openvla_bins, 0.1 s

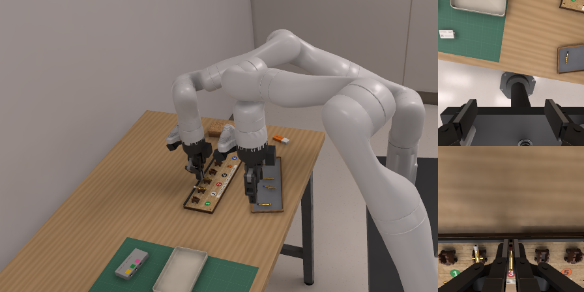R -64 88 1687, 13 80 58, 38 -58 72, 5. L 93 102 1284, 12 80 58, 20 -59 78, 85. Camera 1093, -12 -80 -58

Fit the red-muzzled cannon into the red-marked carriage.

128 128 128 128 128 128 56 128 128 128 128 128 128 255
